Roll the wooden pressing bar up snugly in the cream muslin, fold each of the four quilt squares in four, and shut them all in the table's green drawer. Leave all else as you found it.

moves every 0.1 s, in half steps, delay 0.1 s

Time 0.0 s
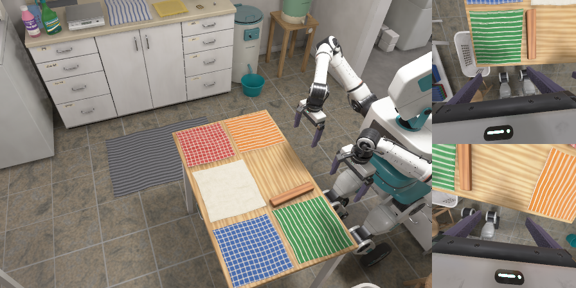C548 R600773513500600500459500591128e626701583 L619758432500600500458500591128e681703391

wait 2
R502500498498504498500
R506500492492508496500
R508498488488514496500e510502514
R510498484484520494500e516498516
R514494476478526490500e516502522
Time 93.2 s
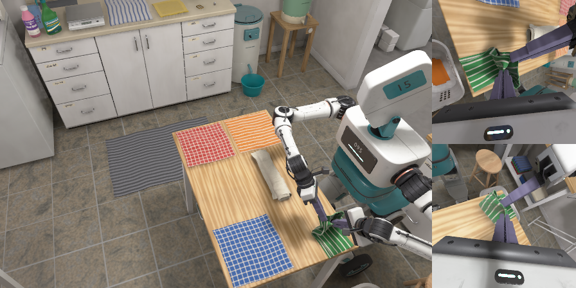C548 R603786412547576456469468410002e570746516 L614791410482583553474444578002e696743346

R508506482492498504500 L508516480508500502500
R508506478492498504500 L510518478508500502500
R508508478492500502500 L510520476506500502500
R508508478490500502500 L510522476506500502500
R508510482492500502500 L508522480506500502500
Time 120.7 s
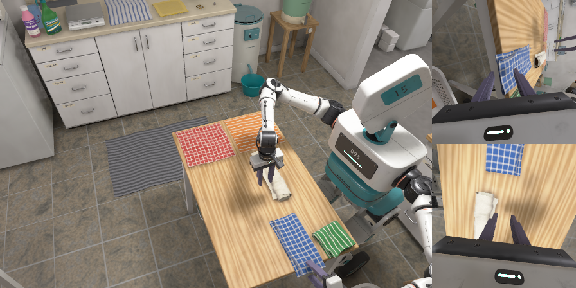C548 R549788459507600497406505468037e557722535 L585812375474558577482418555055e673757345

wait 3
L500500500500500500460
L500500500500500500460
L500500500500500500460
hold
L500500500500500500460
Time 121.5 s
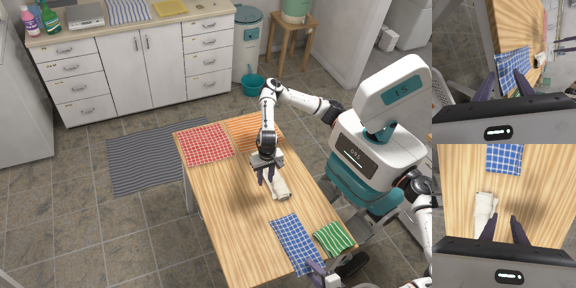C548 R549788459507600497406505468037e557722535 L585812375474557578481418554041e673757345

L500500500500500500470
hold
hold
hold
hold
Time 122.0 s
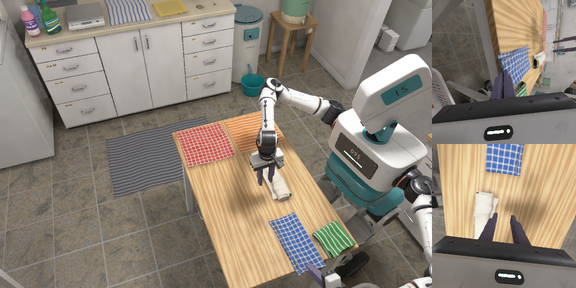C548 R549788459507600497406505468037e557722535 L585812376473557578482418554002e673757345

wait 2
R496498510 L500488502490500496500
R492494522 L498472506482500494500
R490490532 L494458512478500494500
R490490532 L496456514476500492500
R488492530 L496458514476500490500
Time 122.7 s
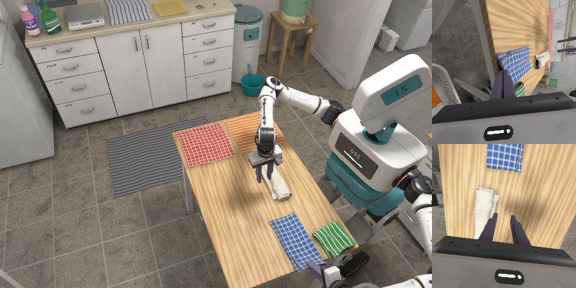C548 R547786464507600497406505468037e557723540 L584806377476568570478426564002e674750344

R490494528 L494462516474500490500
R492494526 L492466522474500490500e482456506
R492494524 L492468526472502490500e474452510
R492494522 L490470528470502490500
R492494522 L490474528470500490500
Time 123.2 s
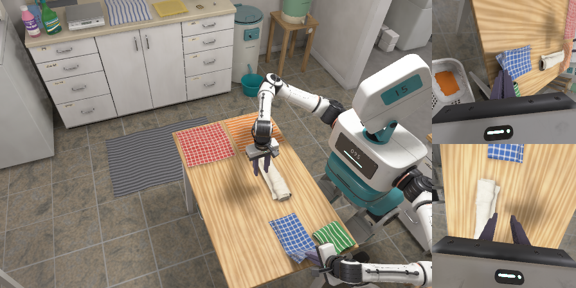C548 R545785471507600497406505468037e558724546 L582796383483585550473447581002e668738346

R492494520 L490478528472500490500
R494496520 L490482530472500490500
R494496520 L488484532470500490500
R494494520e508496518 L490486532470500490500
R492494520 L490488534472500492500
